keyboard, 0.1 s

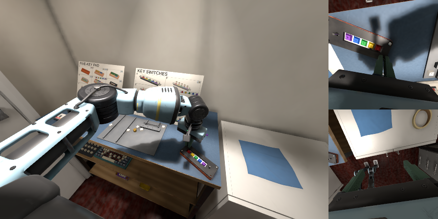R 454 271 81, 0 100 0, 95 0 -32, 110. L 114 437 317, 0 100 0, -77 0 64, 5. Base. Camera 471, 0 60 80, 100 0 0

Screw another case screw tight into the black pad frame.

L> e11 x5
